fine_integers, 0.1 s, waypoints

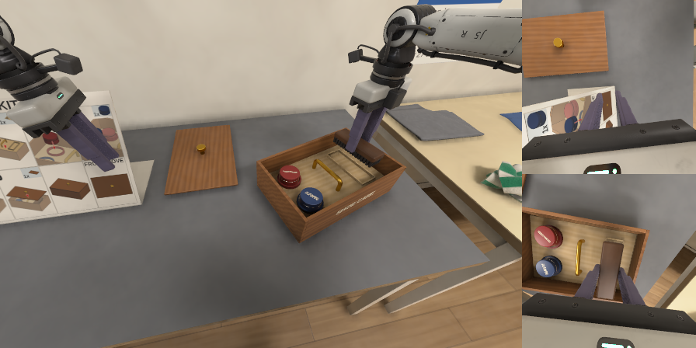R 589 -264 139, -1 1 -100, 51 -86 -1, 43. L 501 356 159, 4 -17 -98, -97 -24 0, 30. Base. Head 0 46. Camera 151 0 474, 69 0 -72, 0 -100 0
58860,-26372,13865,-30230,-8294,55,4307,50078,35589,15879,23858,-18580,2075,3036,0,0,0,-2,8040

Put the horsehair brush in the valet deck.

59125,-26958,10808,-30377,-8050,-2,3317,50148,35535,15902,23891,-18594,2073,3036,1,2,-5,-51,7999
